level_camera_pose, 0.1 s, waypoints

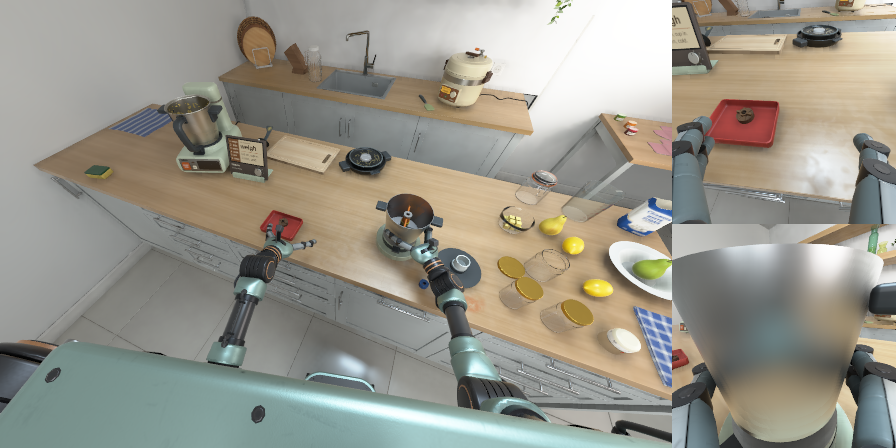R 255 641 485, -33 -3 94, 94 0 34, 126, tips 0 -75 145, 12 69 147, -12 66 147. L -159 657 461, 19 53 83, 96 10 -28, 126, tips 0 84 140, 12 -83 141, -12 -83 141. Base. Head 8 52. Camera 763, 0 79 61, 100 0 0
R564660371467497594594500534126t500500500i500500500m500500500 L460664365519553583596510472126t500500500i500500500m500500500 B500500500 E500500

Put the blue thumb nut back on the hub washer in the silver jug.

R564666371466497594594500534111t500546506i500452503m500475503 E497499
